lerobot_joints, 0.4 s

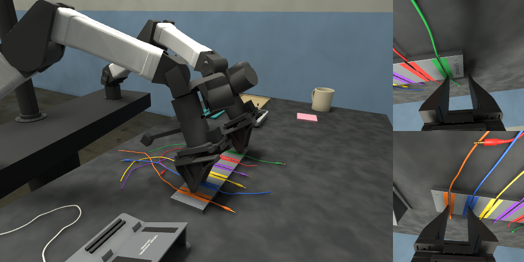R joints 22 56 57 47 105 29, 563 -118 27, 40 -12 -91, 17 98 -5, 43. L joints 21 61 51 32 98 7, 633 103 24, 58 -7 -81, 18 98 5, 43. Camera 699 -570 361, -27 88 -40, 95 31 2
{"right_j1.pos": 22.4, "right_j2.pos": 55.9, "right_j3.pos": 56.8, "right_j4.pos": 47.5, "right_j5.pos": 105.2, "right_j6.pos": 29.1, "right_grip.pos": 57, "left_j1.pos": 20.7, "left_j2.pos": 61.5, "left_j3.pos": 51.0, "left_j4.pos": 32.4, "left_j5.pos": 98.1, "left_j6.pos": 6.9, "left_grip.pos": 57}

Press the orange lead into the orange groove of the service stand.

{"right_j1.pos": 22.4, "right_j2.pos": 56.8, "right_j3.pos": 54.9, "right_j4.pos": 48.7, "right_j5.pos": 105.2, "right_j6.pos": 29.2, "right_grip.pos": 57, "left_j1.pos": 21.0, "left_j2.pos": 61.5, "left_j3.pos": 48.6, "left_j4.pos": 36.0, "left_j5.pos": 98.5, "left_j6.pos": 7.5, "left_grip.pos": 57}
